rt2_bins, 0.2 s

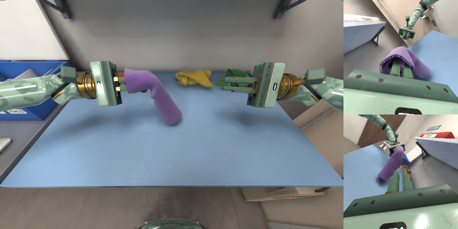R 507 -154 977, 10 99 0, 60 -6 80, 10. L 514 79 978, 12 -99 0, -61 -7 -79, 6. Base. Head 0 50. Camera 241 0 1166, 64 0 -77, 0 -100 0

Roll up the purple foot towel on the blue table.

0 128 128 128 128 128 128 232 128 128 128 128 128 128 245 128 128 128 128 128
